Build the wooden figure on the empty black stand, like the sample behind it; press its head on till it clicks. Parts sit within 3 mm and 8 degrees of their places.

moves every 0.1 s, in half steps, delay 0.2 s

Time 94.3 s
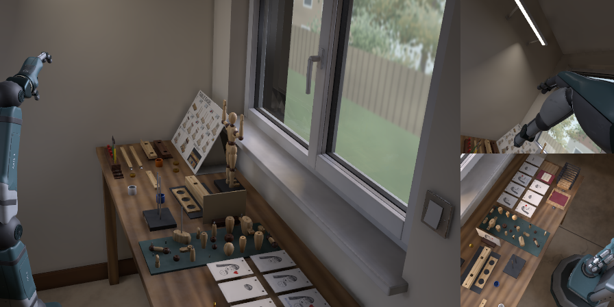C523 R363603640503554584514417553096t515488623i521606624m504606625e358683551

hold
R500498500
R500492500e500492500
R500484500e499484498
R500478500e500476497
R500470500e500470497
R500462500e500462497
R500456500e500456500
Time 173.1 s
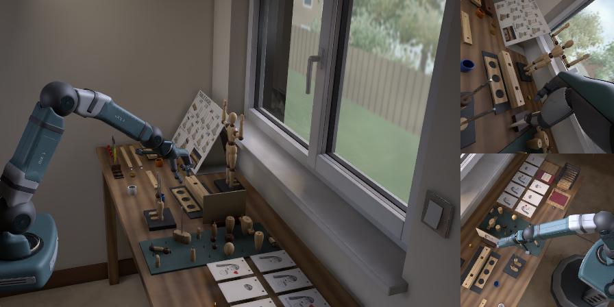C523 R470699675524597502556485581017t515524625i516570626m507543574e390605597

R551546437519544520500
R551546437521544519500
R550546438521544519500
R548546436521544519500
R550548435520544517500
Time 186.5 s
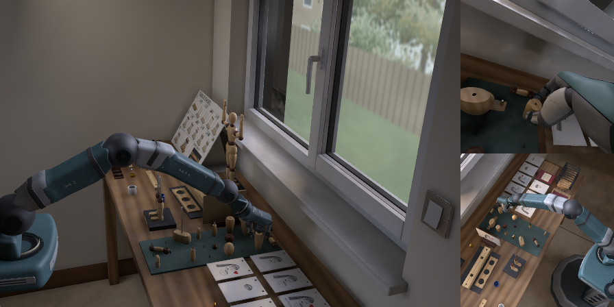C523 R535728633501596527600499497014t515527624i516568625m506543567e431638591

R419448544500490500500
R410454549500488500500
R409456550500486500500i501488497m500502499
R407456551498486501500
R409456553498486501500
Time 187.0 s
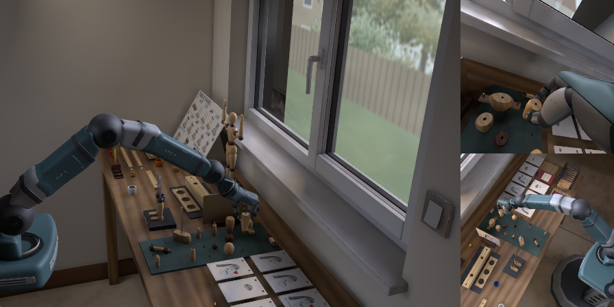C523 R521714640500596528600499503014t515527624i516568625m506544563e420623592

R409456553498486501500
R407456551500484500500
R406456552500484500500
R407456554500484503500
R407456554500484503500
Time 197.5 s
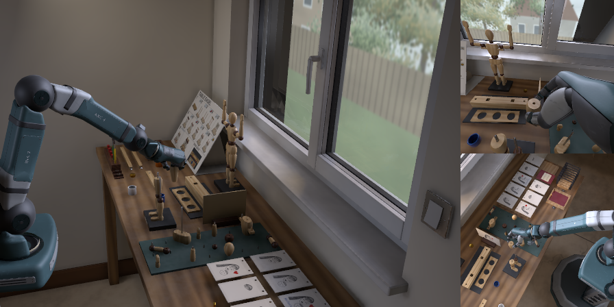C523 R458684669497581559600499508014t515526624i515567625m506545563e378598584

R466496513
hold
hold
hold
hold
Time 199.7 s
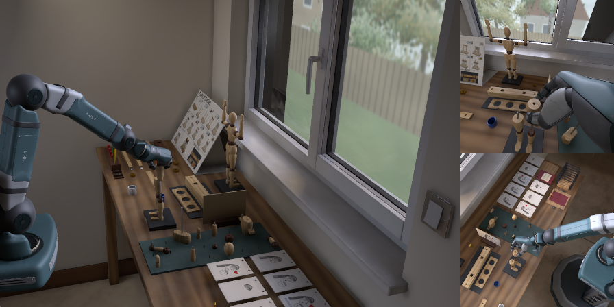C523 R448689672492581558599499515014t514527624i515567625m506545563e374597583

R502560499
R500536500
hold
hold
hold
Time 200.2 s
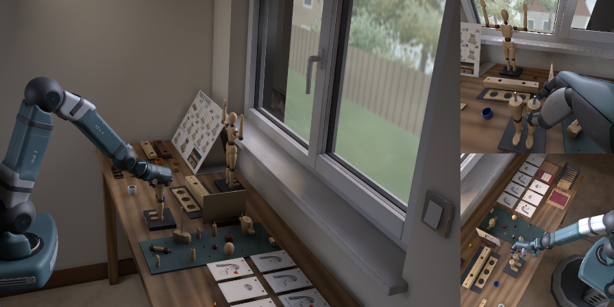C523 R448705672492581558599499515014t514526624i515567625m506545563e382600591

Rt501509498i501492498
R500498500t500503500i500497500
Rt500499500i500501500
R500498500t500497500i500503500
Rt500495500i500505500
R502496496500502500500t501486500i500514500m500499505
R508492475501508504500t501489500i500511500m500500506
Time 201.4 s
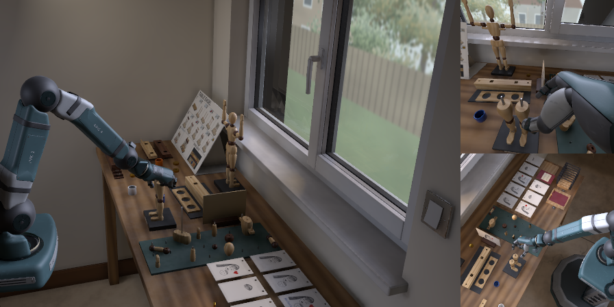C523 R451702666491580559600508504035t515512624i515581625m506544571e380599587

R548492486494536539500m500500501
R548492486494536536500
R548494486493538535500
R544496484493540535500
R541498484491540533500
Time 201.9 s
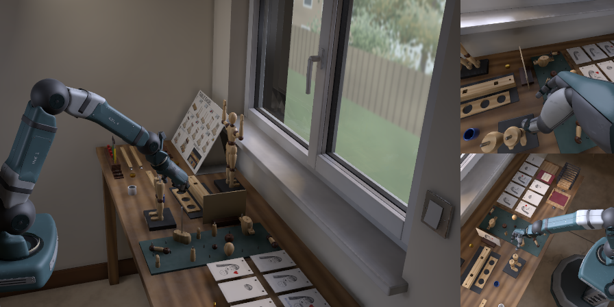C523 R462700662483578560587541472035t515512624i515581625m506543574e387602590

R537502482490540532500
R533506477487540531500
R529512476487540531500
R521520472486540530500
R513530466485542528500
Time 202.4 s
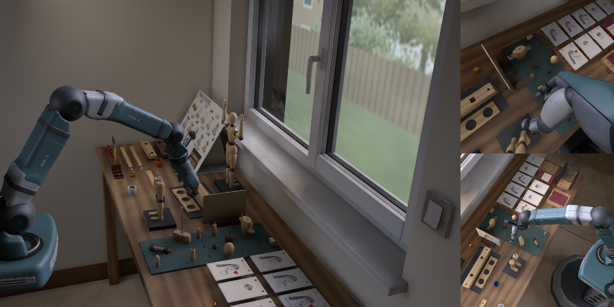C523 R472700658481578560555559441035t515512624i515581625m506543574e397608595

R501546457483542527500
R490560451482542525500
R482570447481540524500
R481576449481536524500
R485576466487524516500
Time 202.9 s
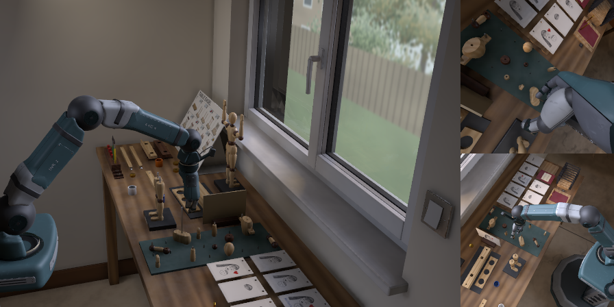C523 R475710648483581556512558419035t515512624i515582625m506543574e407615598

R492568484494512508500
R496542495
hold
hold
R498498501
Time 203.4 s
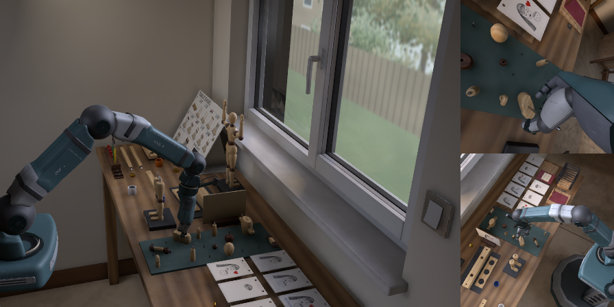C523 R472727640483585551490550414035t515512624i515582625m506543574e414622600

R498500501500500500500
hold
R500508500
R500522500
R500532500
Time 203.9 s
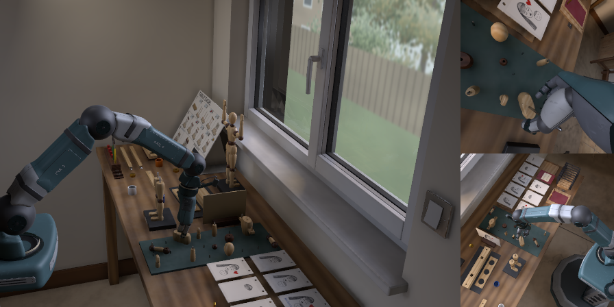C523 R471727640483585551490550414035t515512624i515582625m506543574e414622600

R500534500
R500526500
R500512500
hold
hold
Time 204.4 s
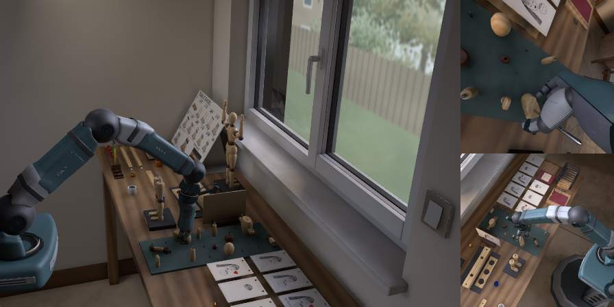C523 R472734640483585551490550414035t515512624i515582625m506543574e416625601

R505500506503490500500
R510500512504478502500
R512502514507468505500
R512500514507466505500
R513498515505474503500
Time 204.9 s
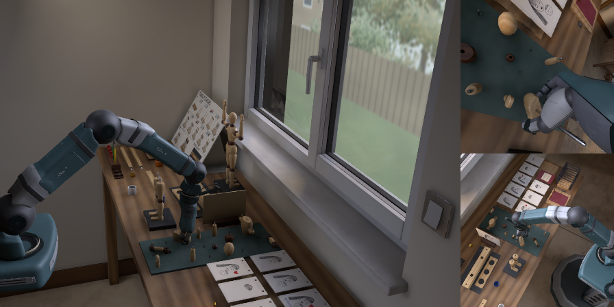C523 R472735641479584551496551414035t515512624i515582625m506543574e417626602

R515500521503486500500
R513500528502494499500
R509500529500496500500
R504498530500496500500
R500500531500494500500
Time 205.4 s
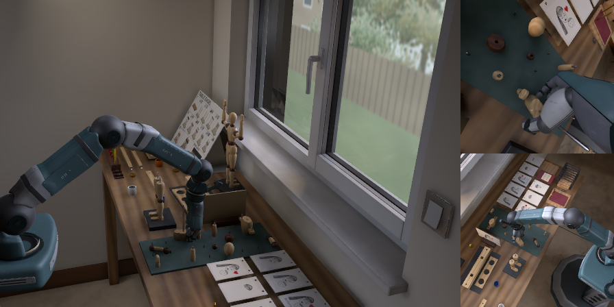C523 R475735647467581548511554417036t515512624i515582625m506543574e420631605

R494500531500494500500
R492500528500494500500
R488500526500494500500
R484500524500494500500
R480500522500494500500
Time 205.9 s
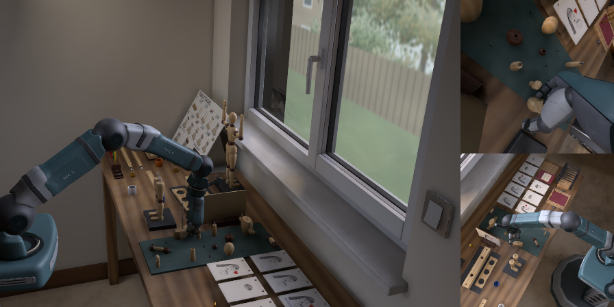C523 R475734655465581546515554417036t515512624i515582625m506543574e420634609

R480500517502494499500
R486500509
hold
hold
hold
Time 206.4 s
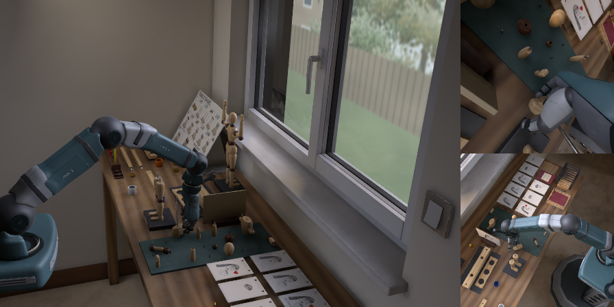C523 R470735660463581545520554418036t515512624i515582625m506543574e418634611

R499472496508488494500t501504500i501496500
R495446491517474486500t501516499i501484499m500500498
R493426488523464478500t501506500i501494500m500500499
R493424488522460474500t501519497i502482497m500500498
R494432487523458471500t499495501i499506501m500500501
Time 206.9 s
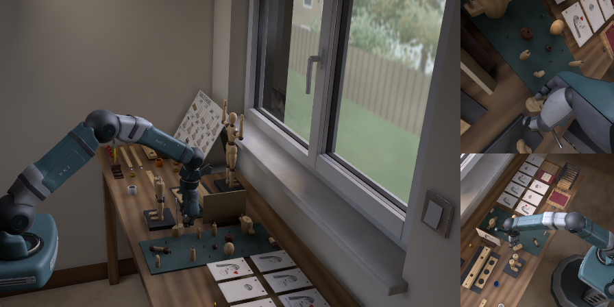C523 R469727659463580547533558426023t515520624i516573625m506543573e414628608

R493444488520458468500t499493501i499507501
R493462488517458467500
R491478489513458466500
R491494489512458464500
R490506488509460461500
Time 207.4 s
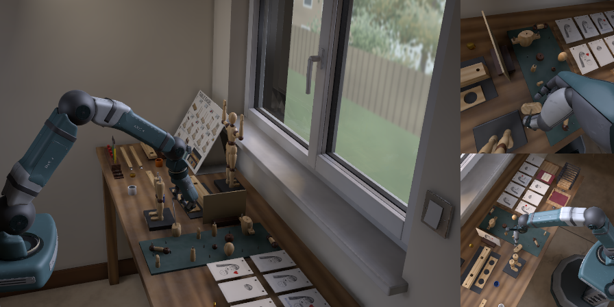C523 R468713656467582548572554457027t515517624i515576625m506543574e401611597

R490522488506460461500
R491536489505462459500
R492550491504464458500
R491558489501466457500
R492558491499470462500
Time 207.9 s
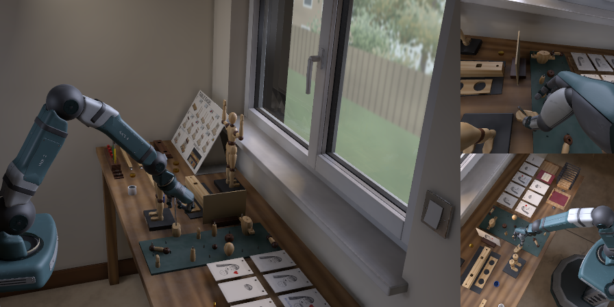C523 R466718653481588544596526491028t515517624i515577625m506543574e395606592

R494550492499476467500
R496530495499488480500
hold
R500500500500500500500
hold
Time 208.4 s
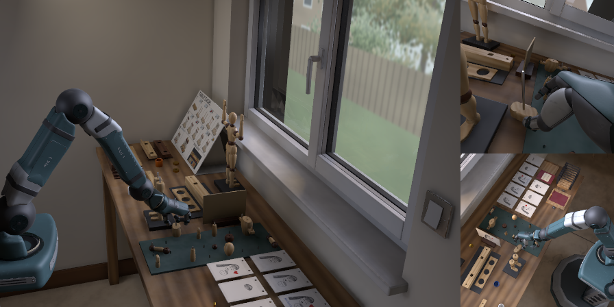C523 R465730650496591540599499512028t515517624i515577625m506543574e400609596

hold
R498498510493490498500
R496498517485480497500
R495500519481476495500
R494500518483478496500
R497498513490486498500
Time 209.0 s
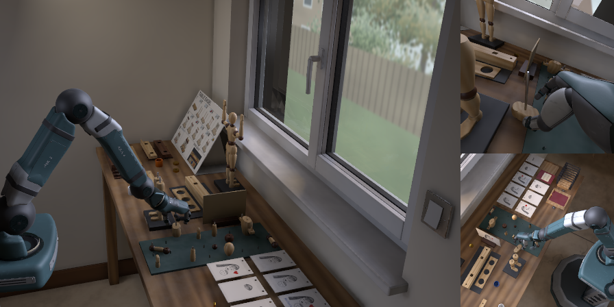C523 R464730652495593535598499519028t515517624i515577625m506543574e399609596

hold
hold
hold
R499516498
R499532498
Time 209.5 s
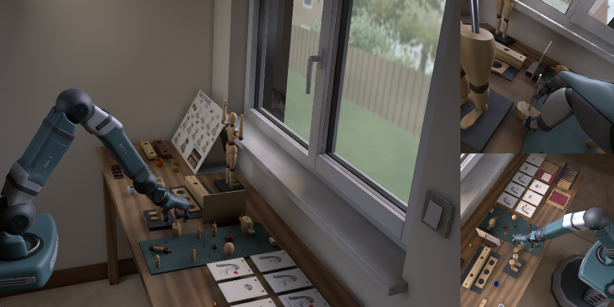C523 R464730654493596527596499529028t515517624i515577625m506543574e399610597

R499538498
R500534500
R500520500
R500508500
hold
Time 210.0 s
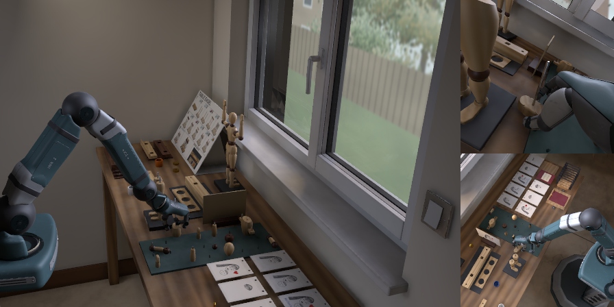C523 R463737654493596527596499529028t515517624i515577625m506543574e403613600

hold
Rt501506500i500495500
hold
Rt500506500i500495500
Rt500504500i500495500
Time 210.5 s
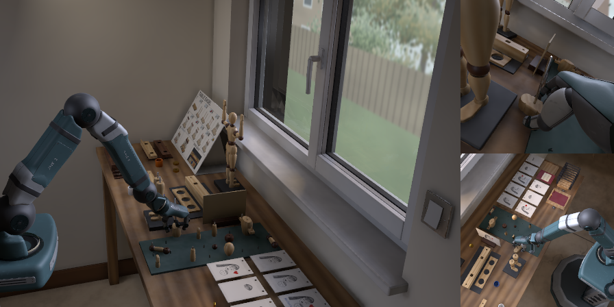C523 R463738654493596527596499529024t515519624i515574625m506543574e403614601

Rt500504500i500495500
Rt500504500i500495500
Rt500504500i500494500
Rt500502499i500496499
Rt500510497i501490497m500500498
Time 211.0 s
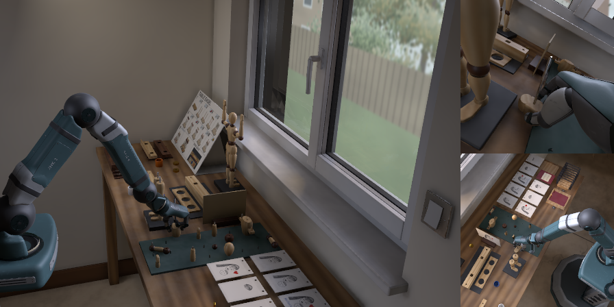C523 R463738654493596527596499529015t515525625i515568626m506543574e403614601

Rt501517495i502484495m500500497
Rt502520494i503482494m500500497
Ri503481494m500500497
Rt502519495m500500497
Rm500500497
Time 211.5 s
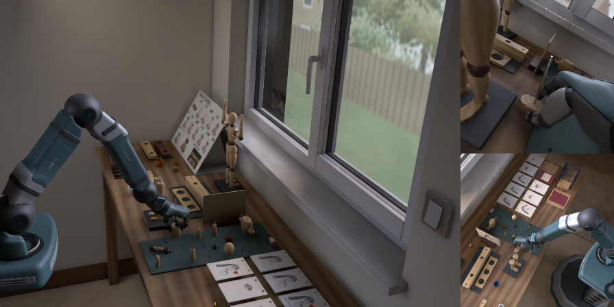C523 R463738654493596527596499529013t515527624i516566625m506543571e403614601

Rm500500497
R500498497
R502500490504508502500m500500497
R503500482511518504500
R504500476519524505500m500500497
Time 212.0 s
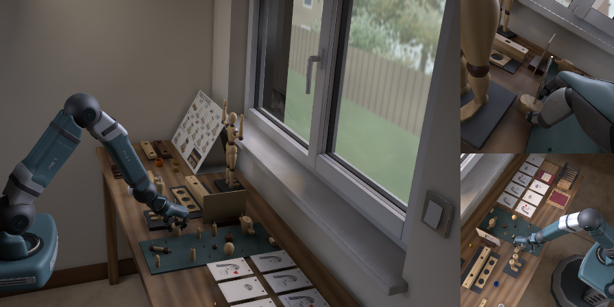C523 R463738654493596527596499528013t515527624i516566625m507544567e403614600

R502502477524528504500
R502504483521524503500
R499504490518518503500m500501499
hold
hold
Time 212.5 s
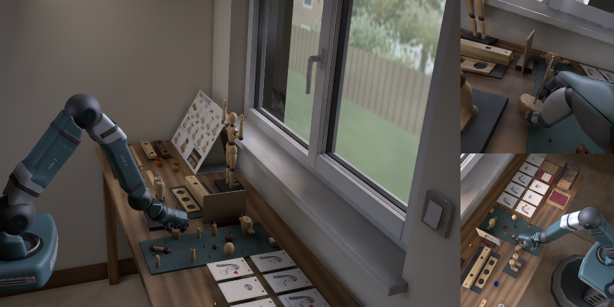C523 R464738650497590544600499508013t516527624i516566625m507544563e404614599

R501502502489490499500
R503500503477478498500
R501500502480482498500
hold
hold
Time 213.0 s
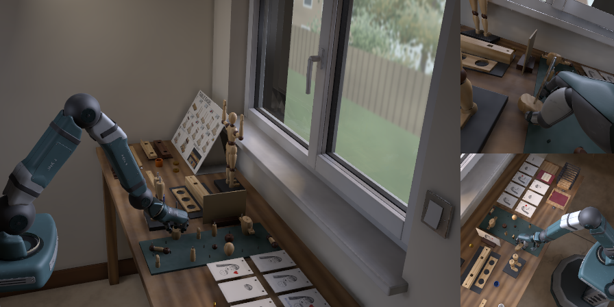C523 R464738650496592538599499514013t516527624i515566625m507545563e404613599

R498472501
R498440504500498500500
R495410509
R489400515500496500500
R485396523500494500500
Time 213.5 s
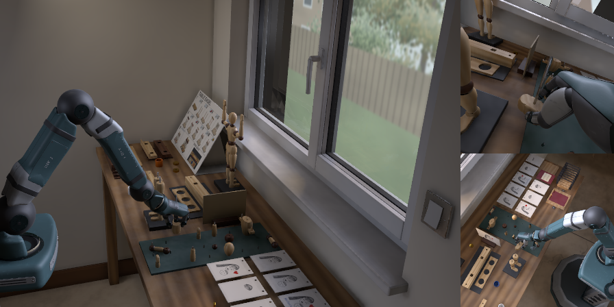C523 R464730650495593536599499516013t515527624i515566625m507545563e400610596

R480398529500492500500
R478400534500492500500
R475402539500490500500
R471404543500488500500
R466412549500488500500
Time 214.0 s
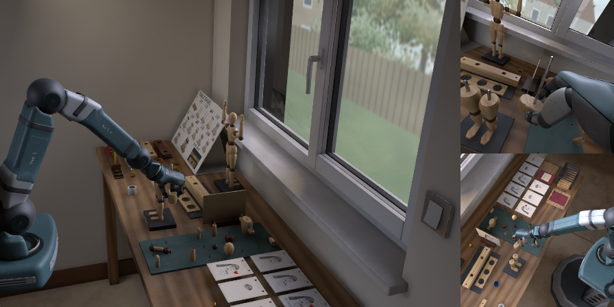C523 R460703657493593536598499522013t515527624i515566625m507545563e384600587

R459432563500484500500
R452458574500482500500
R457490567500484500500
R466514549501488502500
R479516528
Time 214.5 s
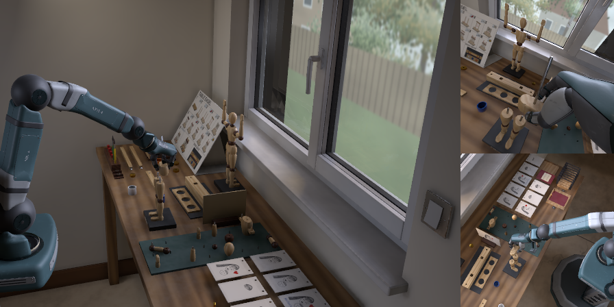C523 R450686672488593535594499535013t515527624i515566625m507545563e376597584

hold
hold
hold
hold
R500504503496496501500
R498506504493494501500
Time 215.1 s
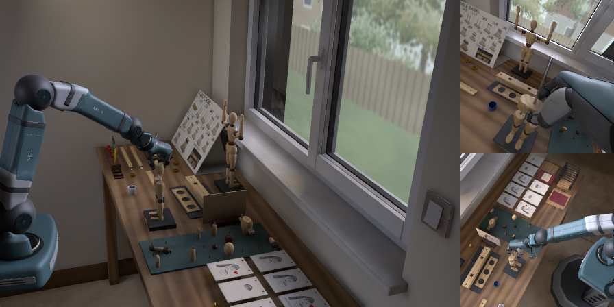C523 R446688677487593535592499538013t515527624i515566625m507545563e377598587

R500508503
R500510500
R499510498
R500510500
R500510500
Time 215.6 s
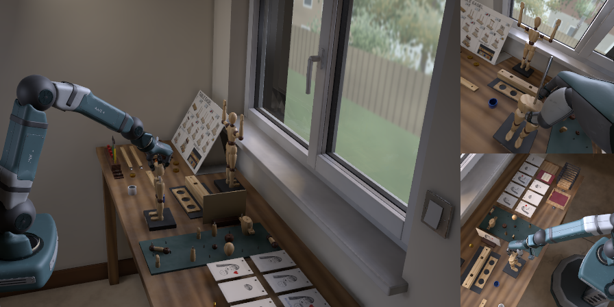C523 R446690677486594531591501541013t515527624i515566625m507545563e378599588

R500510500
R500512500
R498514501
R498512501t504518495
hold
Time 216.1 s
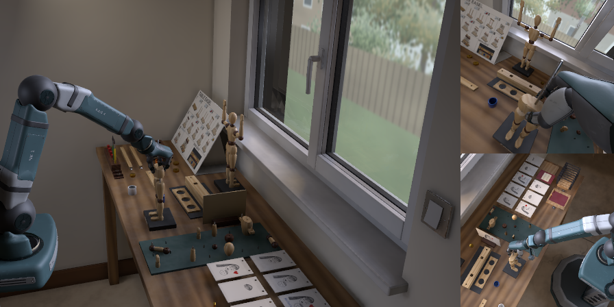C523 R446692677486594532591500540013t515527624i515566625m507545563e378599589

hold
hold
R500514500
R500526500
R500524500
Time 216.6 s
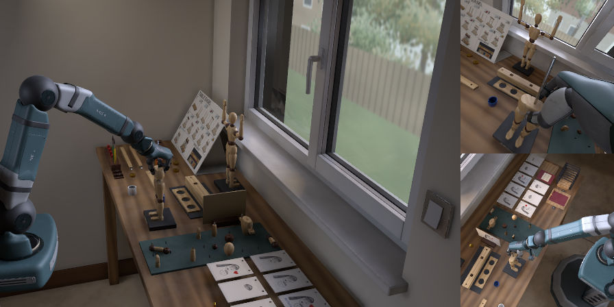C523 R446693677486594531591500540013t515527624i515566625m507545563e379599589

hold
hold
hold
R500500500
hold
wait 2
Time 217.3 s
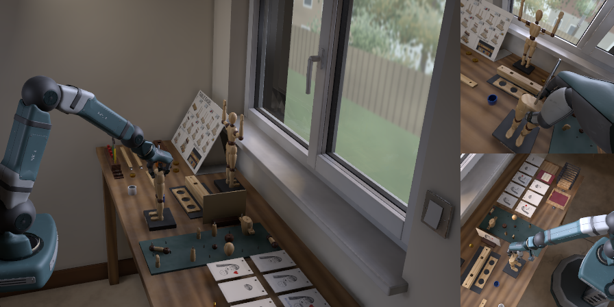C523 R446697677486594531591500540013t515527624i515566625m507545563e380600590

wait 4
Rt502513497i502487497
Rt500504499i500496499
R498502501t500499500i500501500
Rt500497500i500503500
R500502500t500495500i500505500m500500501
Rt500492500i500507500m500499505
Rt500494500m500500506
Rt500497500i500503500m500500506
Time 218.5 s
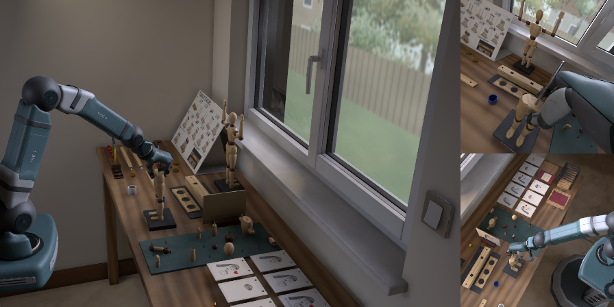C523 R446697677486594531591500541018t515524624i515570625m507545563e380600591

Rm500500506
Rm500499505
hold
Rm500500502
hold
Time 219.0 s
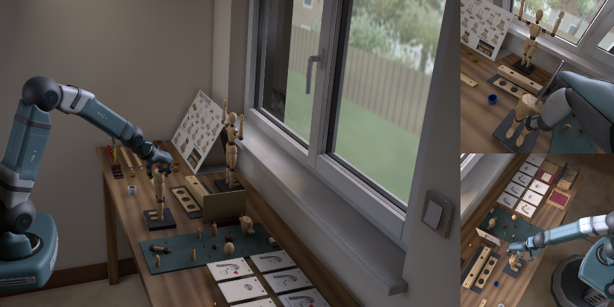C523 R446697677486594531591500540026t515519624i515575625m507544572e380600591

R502498493
R514490467500506500500
R531484440500514500500
R555482425500520500500
R575488427500522500500
R593508443499520498500
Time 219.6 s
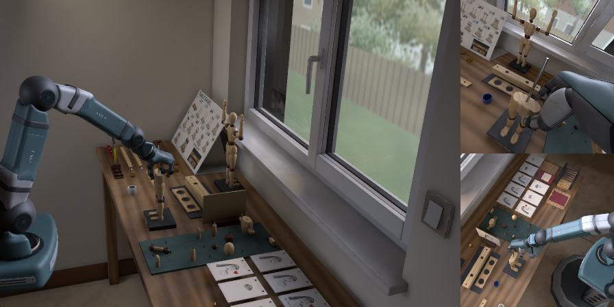C523 R449695671487594532593500536026t515519624i515575625m507544574e379599587

R600528458499518498500
R601548465500516500500
R595560467500516500500
R592568467500514497500
R591572469500514497500
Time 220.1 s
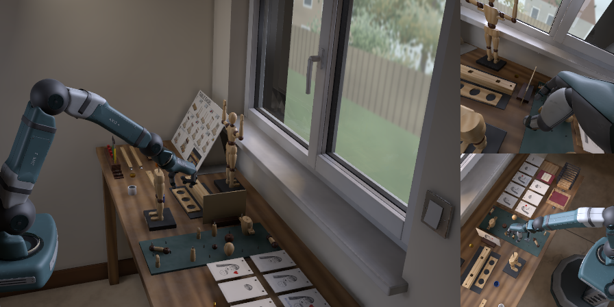C523 R471699658493594533598501519026t515519624i515575625m507544574e388602588

R587574470500512497500
R585574471502512499500
R585574471502512499500
R584572469499510498500
R573564473500508497500
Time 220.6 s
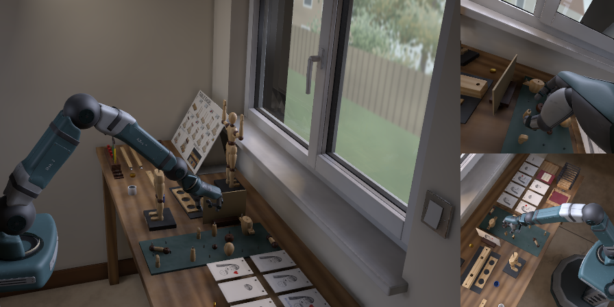C523 R494717651497594534600500508026t515519624i515575625m507544574e407613594

R559550480500508497500
R532528489
hold
R500500497
R500500497500500500500
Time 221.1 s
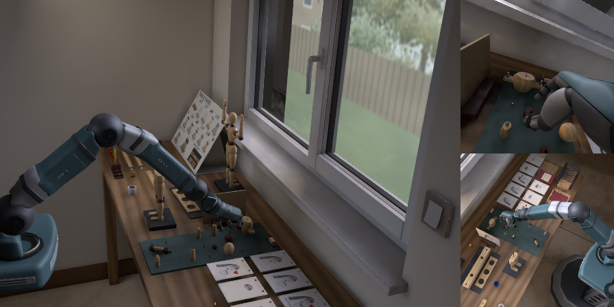C523 R510732645500594534600500501026t515519624i515575625m507544574e420626596

hold
hold
R497514500
R497530500
R500536500
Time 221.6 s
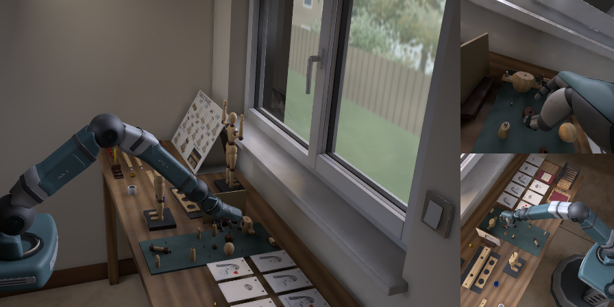C523 R511732645501594534600499500026t515519624i515575625m507544574e421626596

R500532500
R499520498
hold
hold
hold
